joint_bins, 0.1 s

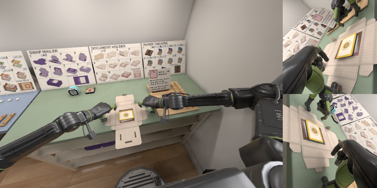R joints 88 58 -112 122 33 -25 41, 454 -123 822, 29 11 -95, 56 79 26, 40, tips 15 9 116, 15 85 116, 6 44 75, -10 40 66, -21 39 59. L joints 49 56 -69 119 43 -32 14, 465 98 820, 34 -20 -92, -52 77 -36, 39, tips 15 -10 114, 15 -84 116, 6 -44 74, -10 -40 66, -21 -39 60. Torso joints 343. Base. Head -12 44. Camera 101 -18 1315, 70 -15 -70, -21 -98 0

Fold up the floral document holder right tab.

126 128 129 127 126 129 129 107 128 128 128 128 128 128 128 128 128 128 128 128 128 128 128 128 128 128 128 128 128 128 126 128 128 128 128 128 128 128 128 128 128 128 128 128 128 128 128 128 128 128 128 128
